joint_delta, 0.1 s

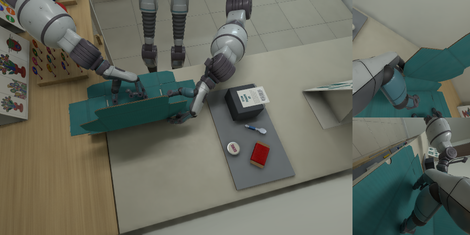R joints 67 53 -88 105 85 -20 -82, 623 -94 838, 62 19 -76, -29 96 1, 77, tips 20 -10 151, 22 120 155, 9 55 93. L joints 21 21 -15 102 56 -46 57, 679 60 905, 10 -94 -32, -94 -20 29, 44, tips 22 -14 150, 22 -102 152, 9 -55 94. Torso joints 546. Base. Camera 1036 75 1633, -40 2 -92, -4 100 4

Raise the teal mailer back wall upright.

R500495498491502497495485t506503501i505496501m500500501 L462501495543468552456497t499501500i500505501m500500499 T499
